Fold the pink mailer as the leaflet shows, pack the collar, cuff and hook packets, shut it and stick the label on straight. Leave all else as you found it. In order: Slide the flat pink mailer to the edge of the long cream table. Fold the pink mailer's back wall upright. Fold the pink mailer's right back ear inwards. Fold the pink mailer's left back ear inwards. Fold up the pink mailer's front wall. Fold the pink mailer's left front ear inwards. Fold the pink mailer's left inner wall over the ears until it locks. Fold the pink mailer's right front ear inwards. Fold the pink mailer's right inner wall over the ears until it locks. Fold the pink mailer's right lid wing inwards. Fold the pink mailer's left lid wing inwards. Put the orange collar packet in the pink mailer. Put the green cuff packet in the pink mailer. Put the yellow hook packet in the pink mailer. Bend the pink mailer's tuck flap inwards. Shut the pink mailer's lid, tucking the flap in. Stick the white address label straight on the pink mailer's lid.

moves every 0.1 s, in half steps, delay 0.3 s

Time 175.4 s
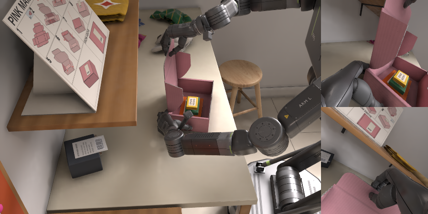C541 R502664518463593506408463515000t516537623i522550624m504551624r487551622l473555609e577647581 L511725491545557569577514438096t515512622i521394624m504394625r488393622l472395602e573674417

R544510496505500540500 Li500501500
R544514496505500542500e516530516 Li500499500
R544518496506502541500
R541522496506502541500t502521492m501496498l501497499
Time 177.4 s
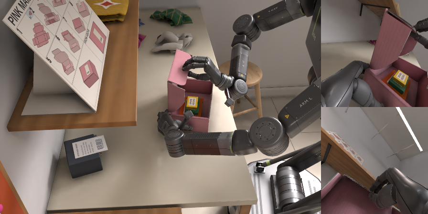C541 R519682515402507516493400501000t515537624i520551624m504552624r487550622l473553609e588674577 L511725490545557569577514438096t515512622i521393624m504394625r488393622l472395602e573674418

hold
hold
R501508503t501518493i500491496m500495497r501495498 Li501499500
R502506504t500507498i500497499m500498499r501498499
R505506503t500499500i500501500m500501500r500501500 Li501497499
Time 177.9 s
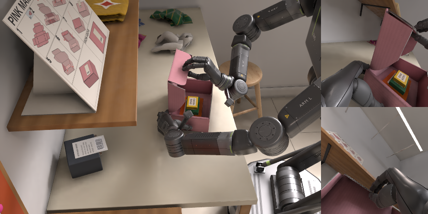C541 R519682515402507516493400501000t515537624i520551624m504552625r487550622l473553609e588674577 L511725491545557569577514438096t515512622i521396625m504394625r488393622l472395602e573674418

R508504502499500495500t500499500r500501500l500502500
R510500499498500492500t500498500i499501500m500502500r500502500l500503500
R523488493496500484500t500498500i500501500m500502500r500502499l500503500
R539476485496500472500t500495500i500505500m500506500r500505500l500506500 Li500499500
R538466478493500464500t500490500i500513499m500514500r500515499l500509500
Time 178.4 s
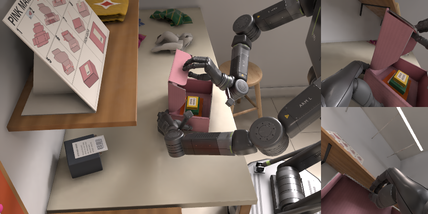C541 R519682515402508516492400501003t515535624i521553625m504554625r487553623l473554609e589674577 L511725491545557569577514438096t515512622i522395624m504394625r488393622l472395602e573674418

R527456474493500461500t500485500i500523499m501515499r499524499l498516501
R499446469493502461500t500484500i500522498m500515500r501522498l499515501e478476487
R476436470494500459500t500490501i500517499m500511501r501512499l500513500e467464476
R461428468494500459500t500495500i500504500r501503500l501509500e463458469 L502498501
